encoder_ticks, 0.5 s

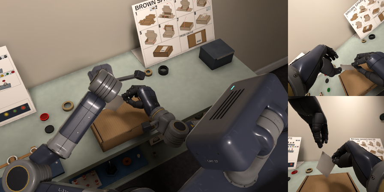R joints 22 45 -85 116 -36 -77 103, 515 25 984, 76 44 -47, 64 -39 66, 0, tips 14 41 124, 22 50 126, 4 50 125, -13 47 122, -27 49 109. L joints 35 92 -62 103 59 -84 52, 536 73 1046, 21 -10 -97, -95 21 -23, 36, tips 15 -21 125, 21 -72 126, 4 -72 125, -13 -72 121, -27 -75 110. Torso joints 468. Base. Camera -99 283 1758, 57 -31 -76, -50 -87 -2
2302,2564,1087,3369,1633,1172,3224,0,14,41,124,22,50,126,4,50,125,-13,47,122,-27,49,109,2442,3095,1342,3223,2722,1093,2638,36,15,-21,125,21,-72,126,4,-72,125,-13,-72,121,-27,-75,110,468,0,0,2048

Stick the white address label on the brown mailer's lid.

2301,2566,1089,3371,1636,1171,3222,0,15,44,123,21,46,124,4,50,125,-13,48,122,-27,50,109,2443,3043,1269,3239,2642,1138,2681,35,15,-22,125,21,-72,125,4,-72,125,-13,-72,121,-27,-75,110,466,0,0,2048
